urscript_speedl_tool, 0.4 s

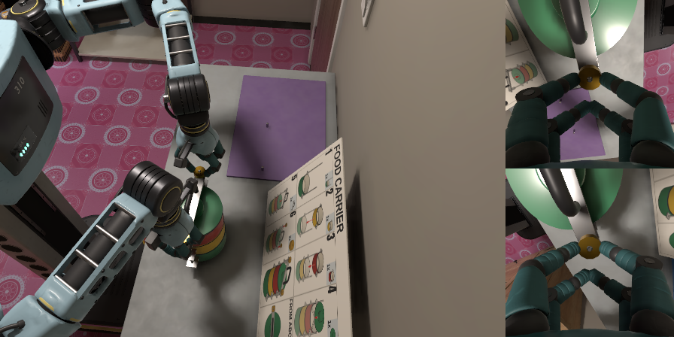R -149 720 294, 0 100 1, 89 0 -46, 19, tips 18 -17 130, 19 18 131, -19 4 127, -19 -5 127. L -112 721 488, 1 100 -1, -94 1 33, 19, tips 20 18 129, 19 -18 130, -19 -5 127, -19 5 126. Base. Camera 916, 0 83 55, 100 0 0

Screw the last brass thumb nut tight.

speedl(in_tool([-0.002, 0.001, 0.001, 0.00, 0.00, 0.00]), a=5) # right
rq_move(195) # right
set_thumb([-0.003, -0.081, 0.036]) # right
set_index([0.003, 0.116, 0.070]) # right
set_middle([0.000, 0.092, 0.051]) # right
set_ring([0.000, -0.092, 0.051]) # right
speedl(in_tool([0.000, 0.000, 0.000, 0.00, 0.00, 0.00]), a=5) # left
rq_move(193) # left
set_thumb([0.003, 0.075, 0.031]) # left
set_index([-0.003, -0.112, 0.066]) # left
set_middle([0.000, -0.092, 0.052]) # left
set_ring([0.000, 0.090, 0.052]) # left
set_base([0.000, 0.000, 0.000])
